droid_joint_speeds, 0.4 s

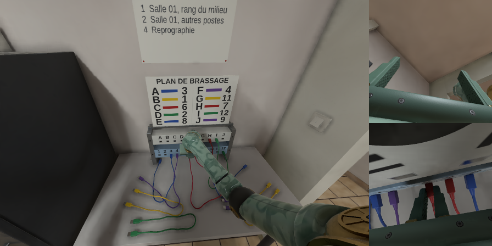R joints 34 11 -12 80 36 -103 62, 587 -285 915, 41 -16 -90, -35 -93 0, 13. L joints -19 14 25 133 -143 -79 -82, 215 350 1302, 0 -14 99, -90 -44 -7, 110. Torso joints 408. Base. Head -25 32. Camera 120 -36 1467, 77 -36 -53, -42 -91 0

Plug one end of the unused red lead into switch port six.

[-0.06, -0.01, 0.01, 0.11, 0.00, -0.07, 0.04, 1.00, -0.01, 0.00, 0.01, 0.01, 0.01, -0.01, 0.01, 0.00, 0.000, 0.001, 0.000, 0.001, 0.00, 0.00]
